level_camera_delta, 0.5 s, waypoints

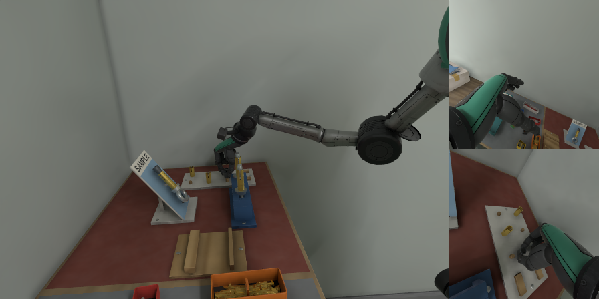R -21 369 833, 0 100 0, -70 0 71, 4, tips 15 34 124, 15 62 125, 6 44 66, -10 41 58, -21 39 53. L 128 -171 146, -53 60 59, 78 8 62, 96, tips 15 12 123, 21 -106 124, 4 -106 125, -13 -107 122, -28 -104 102. Base. Camera 398, -2 33 94, 100 7 0

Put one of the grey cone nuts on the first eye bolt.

R507404484510509518496t501510497i501489497m500501497r499502498l500501498 L500500500 B500500500
